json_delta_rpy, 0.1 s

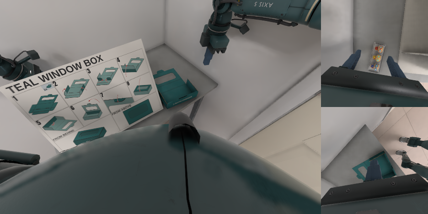R 575 -123 970, -1 0 -100, -96 -28 1, 0. L 426 501 889, 30 -28 -91, -83 -55 -11, 76. Base. Head 7 57. Camera 99 9 1330, 54 7 -84, 12 -99 0

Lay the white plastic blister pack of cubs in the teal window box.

{"left": {"position": {"x": -0.3, "y": 0.4, "z": -1.2}}}
